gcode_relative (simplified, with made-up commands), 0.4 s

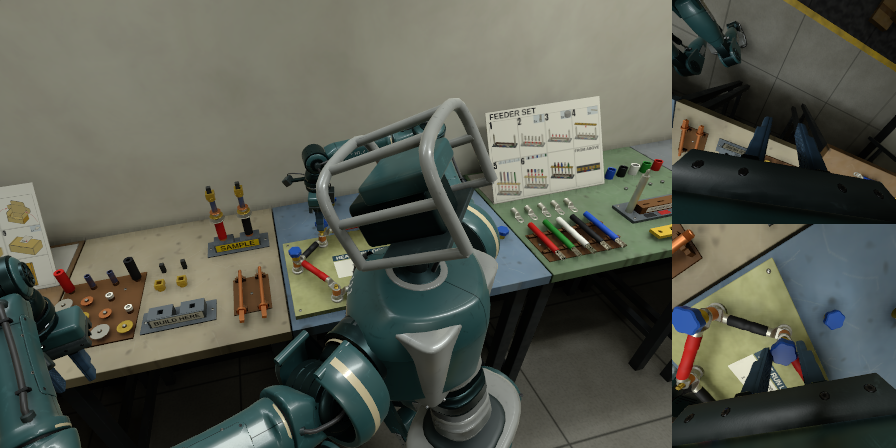R 455 -225 105, 1 0 -100, 61 -79 0, 34. L 371 449 267, 0 -1 -100, 43 90 -1, 33. Base. Camera -190 444 822, 52 -59 -62, -78 -62 -6

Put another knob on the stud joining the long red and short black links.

T1 G91 G1 X0.3 Y0.6 Z-6.9 A0.0 B0.0 C0.0 S22.3
